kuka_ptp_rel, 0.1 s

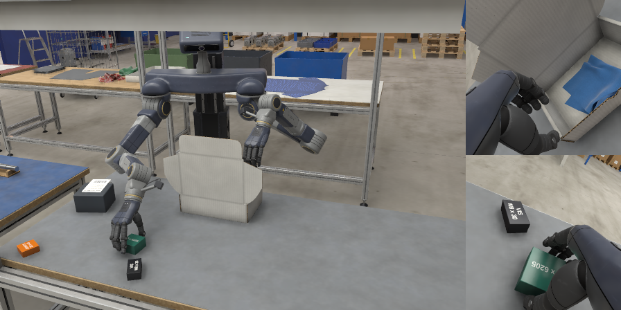R joints 19 60 -61 61 20 -61 64, 718 -134 22, 22 19 -96, 92 -38 14, 73, tips 15 6 125, 21 102 125, 4 87 125, -12 87 122, -27 83 111. L joints 74 66 -54 130 78 -98 17, 369 234 167, 0 0 -100, -91 42 0, 41, tips 16 -19 124, 21 -75 125, 4 -74 125, -12 -75 122, -27 -77 109. Torso joints 485. Base. Camera 1842 339 793, -92 -11 -37, -11 99 -3

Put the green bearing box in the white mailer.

R: GRIP(68.6)
R: SET_middle({middle_x 0.0, middle_y -1.6, middle_z 0.0})
R: SET_ring({ring_x 0.0, ring_y -1.6, ring_z 0.0})
